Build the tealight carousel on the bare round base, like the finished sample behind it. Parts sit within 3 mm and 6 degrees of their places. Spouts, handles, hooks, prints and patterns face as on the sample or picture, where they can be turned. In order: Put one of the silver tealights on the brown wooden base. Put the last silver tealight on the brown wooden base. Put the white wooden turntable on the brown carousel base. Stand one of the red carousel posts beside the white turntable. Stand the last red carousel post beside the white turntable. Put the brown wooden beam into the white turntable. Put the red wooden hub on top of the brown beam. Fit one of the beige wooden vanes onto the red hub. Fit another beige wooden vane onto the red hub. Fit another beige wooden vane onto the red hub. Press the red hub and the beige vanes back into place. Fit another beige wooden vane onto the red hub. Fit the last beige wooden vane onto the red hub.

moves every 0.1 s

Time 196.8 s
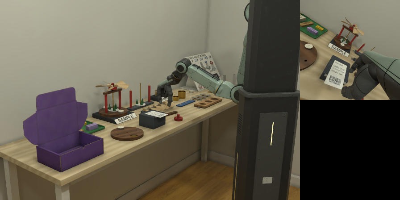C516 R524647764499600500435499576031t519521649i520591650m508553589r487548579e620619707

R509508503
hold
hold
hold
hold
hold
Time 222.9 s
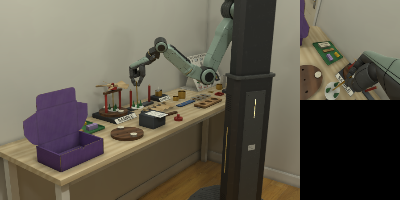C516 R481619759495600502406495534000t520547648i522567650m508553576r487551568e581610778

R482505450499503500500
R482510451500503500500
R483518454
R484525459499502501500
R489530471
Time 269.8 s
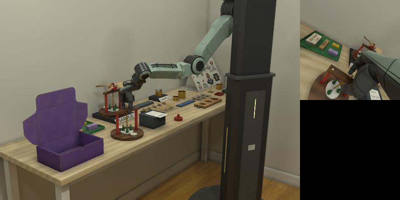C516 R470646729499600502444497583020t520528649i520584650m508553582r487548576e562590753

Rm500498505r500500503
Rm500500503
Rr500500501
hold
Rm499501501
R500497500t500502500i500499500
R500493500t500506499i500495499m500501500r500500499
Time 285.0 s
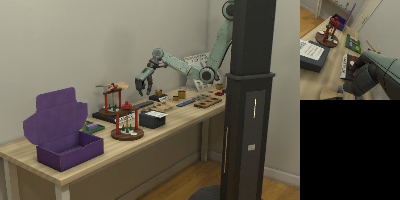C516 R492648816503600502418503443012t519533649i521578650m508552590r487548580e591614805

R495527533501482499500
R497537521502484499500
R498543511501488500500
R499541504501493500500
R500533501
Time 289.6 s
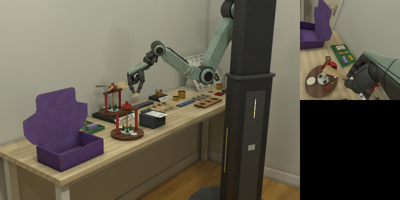C516 R480624743501600495401502517000t519543648i522568650m508554576r486552567e579609775

R474491455499514501500
R474495459499513501500
R481509471499509501500
R490523485500504501500
R497522496
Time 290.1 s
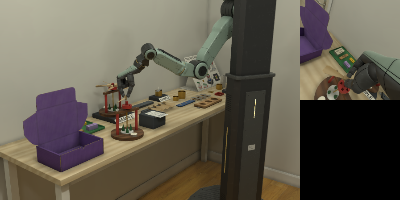C516 R469625724500600495407502536000t519543648i522568650m508554576r486552567e568599762

R500514501499500501500
R501508502
hold
hold
hold
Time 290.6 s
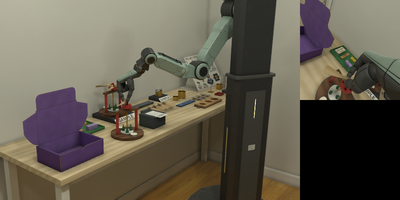C516 R469631724499600494407501536000t519543648i522568650m508554576r486552567e569600763

R501502501500501501500
R501504501500502501500
R501506500500502501500
R500507500
R500506500
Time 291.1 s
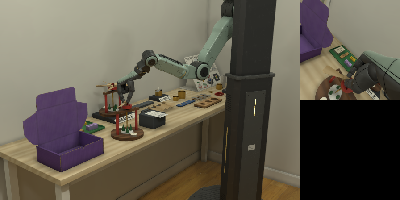C516 R469633724497600494408500538000t519543648i522568650m508554576r486552567e571601763

R500504501
hold
R500502500
hold
hold
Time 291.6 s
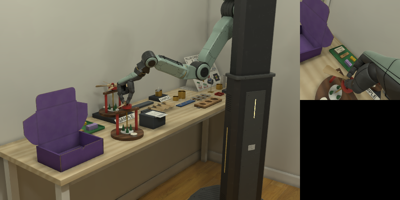C516 R469634724497600494408499538000t519543648i522568650m508554576r486552567e571601763

R500503500500500499500
R500506500
R500508500
R501510500
R501512500501500499500
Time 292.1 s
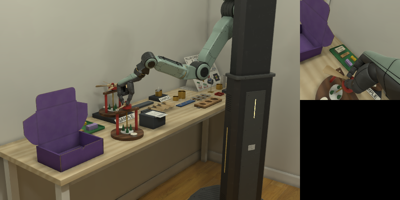C516 R468636724497600494408500538000t519543648i522568650m508554576r486552567e571601763

R500513500
R500513500
R501514501
R502511502
R501507502
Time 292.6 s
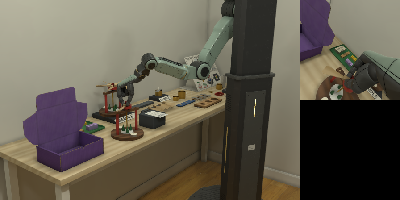C516 R468637724497600494408499538000t520543648i522568650m508554576r486552567e571601763

R501503502
R501499502
R501499501
hold
hold
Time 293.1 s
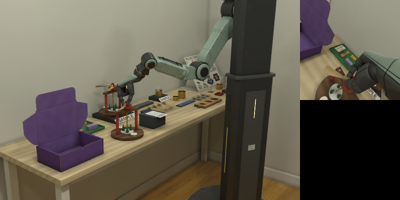C516 R469637724498600495408500538000t519543648i522568650m508554576r486552567e571601763

Rt501509497i502491497
Rt501500500i500499500
Rt500499500i500501500
hold
Rt500499500i500501500
hold
Rt500499500i499501500
hold
R500499500
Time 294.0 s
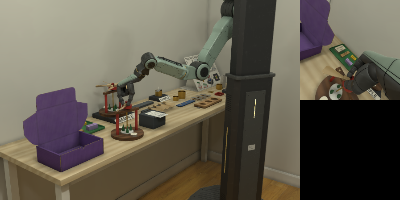C516 R469637724498600495408500538003t519540649i521571650m508554576r486552567e571601763

R500499499
R500497498
R500494498i500501500m500498504r500498505
R499492498
R499492498i500501500m500498504r500498506
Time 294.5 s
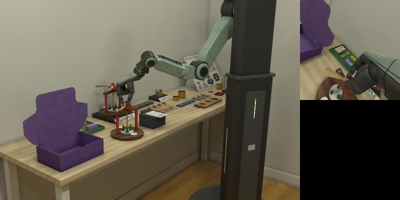C516 R468634723498600495408500538003t519540649i521572650m508552580r486550572e570600762

R500494499i500501500m500498505r501499505
Rm500498505r501499506
Rm500498504
Rm500500503r500500503
Rm500500503r500500502
R500497500t500496500i499503500m500501502
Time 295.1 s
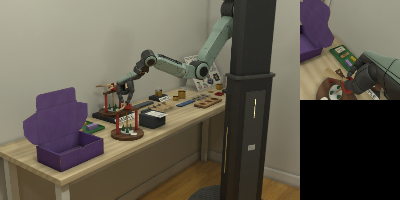C516 R468633723498600495408500538002t519540649i521573650m508550586r487549579e569600762

R500492500t500494500i499506500m500501502
R504490506
R511490516500499500500m500501502
R518496527500495500500m500501502
R524505536500490499500
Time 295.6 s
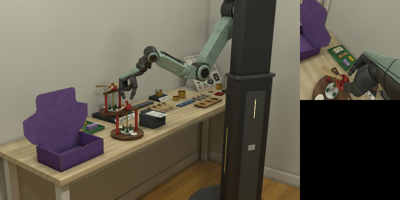C516 R473629729498600495406500535011t519534649i520578650m508552589r487549580e573603766

R526511541500487499500
R526514542501485499500
R526516543501483499500
R524517543501483499500
R522517544501484499500
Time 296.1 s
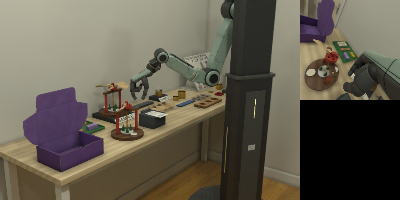C516 R487637753501600496400501506012t519534649i520579650m508552590r487549580e591615784

R520516545501484499500
R518516546501484499500
R516517547501484499500
R514517548501484499500
R511517548501484499500
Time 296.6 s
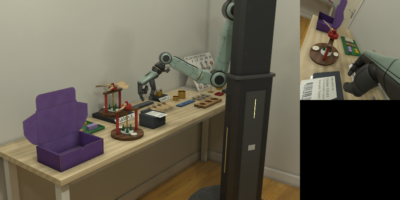C516 R497646779503600498403502475012t519534649i520579650m508552590r487549580e604618794

R508516549502484499500
R506516549502484499500
R504516549502484499500
R503516550502484500500
R502516550501483500500
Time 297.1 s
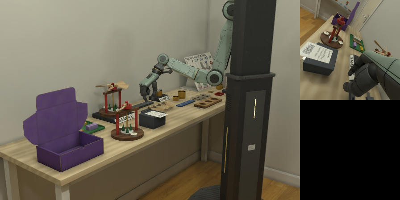C516 R500655807504600501416504447012t519534649i520579650m508552590r487549580e600617801

R500516550501483499500
R498518548502485499500
R497520546502488500500
R498523536501492500500
R499526521
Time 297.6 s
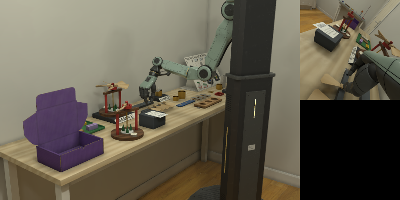C516 R500666832504600503432504427012t519534649i520579650m508552590r487549580e589612813

R500523509
R501516503
R500509500
R500504500
R500501500
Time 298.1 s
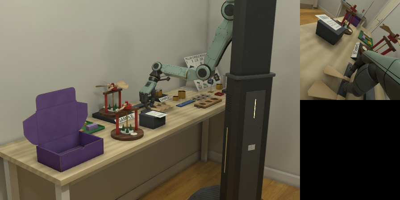C516 R500674835504600503432505427012t519534649i520579650m508552590r487549580e588612814

hold
hold
R500499499501499500500t500504500i500496500
Rt500505500i500494500
Rt500505500i501494500
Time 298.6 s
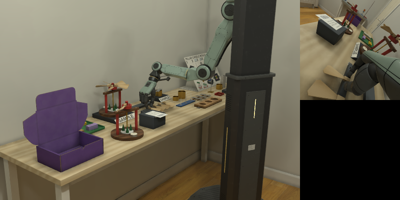C516 R500674834504600504433506426006t519538649i521575650m508552590r487549580e588612814

Rt500504500i501494500
Rt500504500i501494500
Rt500504500i501494500
R499500500t500504500i501494500
Rt501506498i501493497m500500499r500500499
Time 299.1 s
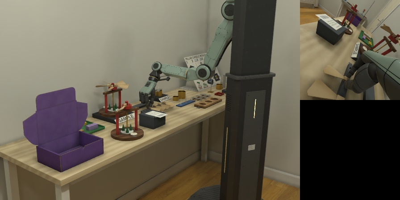C516 R500674834504600504433506426000t519541649i522569651m508552590r487549580e588612814

R500500500t501513495i502487494m500500496r500500496
Rt502519493i503482492
R500499500m500500496r500500496
R500495500m500500496r500500497
R500490500m500500496r500500497
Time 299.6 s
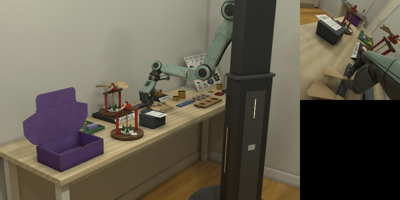C516 R499672834504600504433506426000t519542648i522567650m508552584r487549574e588612814

R500486499m500500496r500500497
R501483496m500500496r500501497
R502480486
R502479475t503518494m500500496r500501497
R503480462
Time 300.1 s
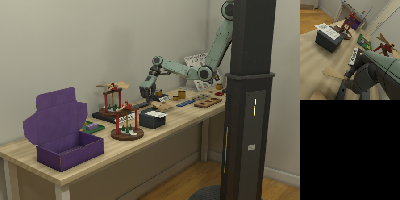C516 R500662826503600505433506426000t519542648i522567650m508552578r487550570e590613811

R504481454500499500500m500501497r500501497
R504482451499499500500
R503483450
R501484450499499499500
R499484450
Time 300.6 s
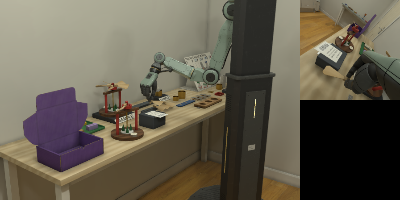C516 R502652799504600505434506425000t519542648i522567650m508553576r487551568e595616802

R496483450
R494483450499499500500
R492483451
R489483452498499500500
R486482452
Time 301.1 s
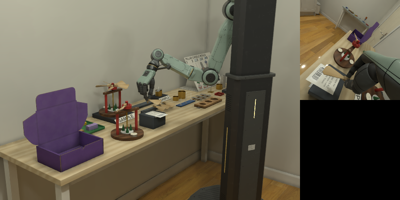C516 R497643771504600504435506424000t519542648i522567650m508553576r487551568e591615795

R484483453499499499500
R482483453
R480483455499499500500
R478483455
R476483456499499501500
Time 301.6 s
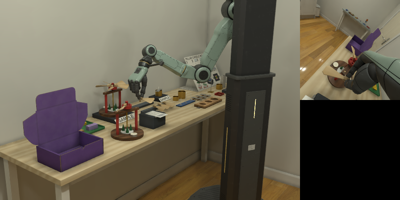C516 R486633745506600504436506423000t519542648i522567650m508553576r487551568e577609786

R475484457
R475487459499499500500
R477492464
R481498471
R489504483
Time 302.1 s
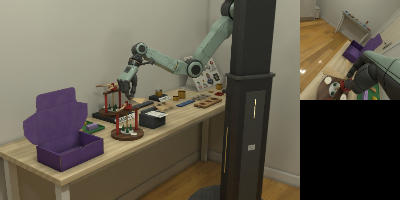C516 R474629725506600503437506422000t519542648i522567650m508553576r487551567e563599776

R496508494500500501500t504518494i502483494m500501500r499501500
R499506500
hold
hold
hold
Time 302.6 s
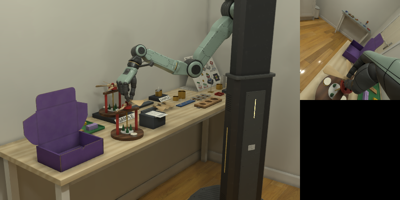C516 R473631724506600503437506422000t520542648i522567650m508554576r486552567e563599775

R499502501500500499500
R499504501501501498500
R499505501
R499506500
R500506500
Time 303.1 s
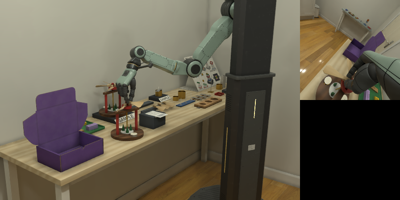C516 R473633725507600504437508423000t520542648i522567650m508554576r486552567e562599775

R501504500
hold
hold
hold
R500502501499500500500
R501502502497500501500
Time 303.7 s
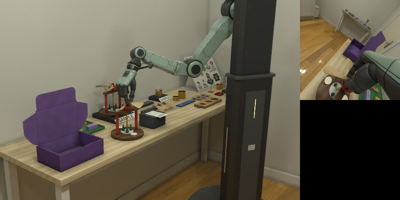C516 R473634725507600503437506423000t520542648i522567650m508554576r486552567e562599775

R501503502497500501500
R501506502498500501500
R501508501498500500500
R501511501
R500512501
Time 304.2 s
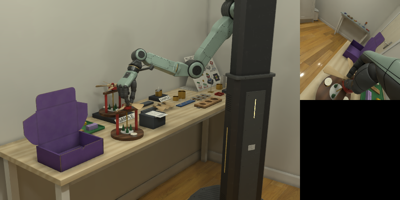C516 R473636725506600499437503422000t520542648i522567650m508554576r486552567e564601777

R500513501
R500513501
R501514502
R501510502t501518494i503482493
R500506502
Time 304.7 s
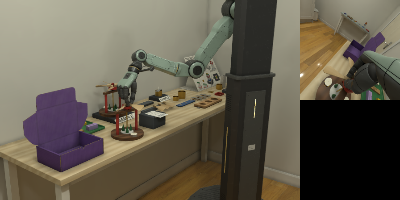C516 R473637725505600498437502422000t520542648i522567650m508554576r486552567e565601777

R499502502
R499498502
R500498501
hold
hold
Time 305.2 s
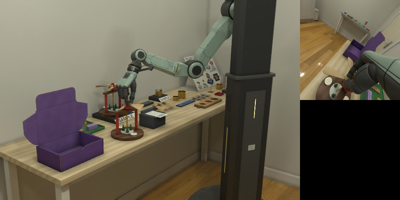C516 R473637725506600499437503423000t519542648i522567650m508554576r486552567e564601777

hold
hold
R500499500
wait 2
R500499500t501509497i501491497
Rt501500500i500499500
Rt500499500i500501500
hold
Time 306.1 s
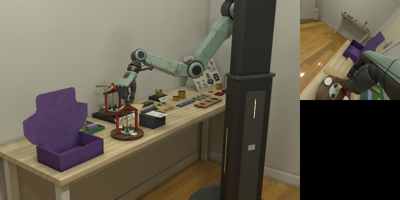C516 R473636725506600499437503423001t519541648i522568650m508554576r486552567e564600777

Rt500500499i500501500
Rt500499500
Ri500502500
Rt500499500
R501500499i500501499
R502499499t500501500
R502497499i499502500m500499503r500499503
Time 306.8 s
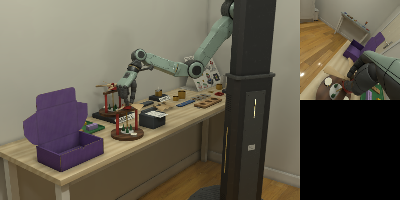C516 R473636725506600499437503423004t519539648i522570650m508554576r486552567e564601777

R502495499m500499504r500499506
R501493499m500498509r500499506
R501492500m500499505r501499507
R501494500r501499506
R501497500m500500503r501498505
